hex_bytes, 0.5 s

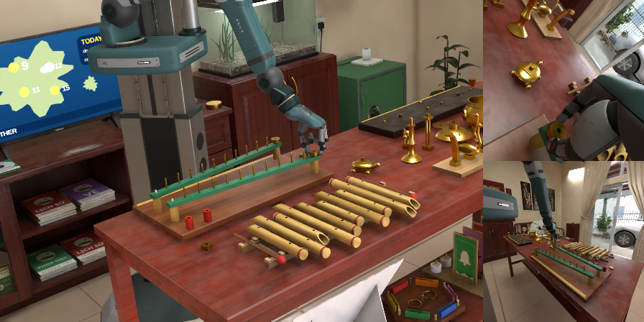R 141 681 1814, 0 100 0, 88 0 -47, 11, tips 13 28 124, 16 66 126, 7 44 70. Base. Camera 1551, -4 36 93, 100 10 0

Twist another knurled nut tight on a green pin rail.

800800800800800800CFC7EA7D080F7FE8278008017FA825800800800
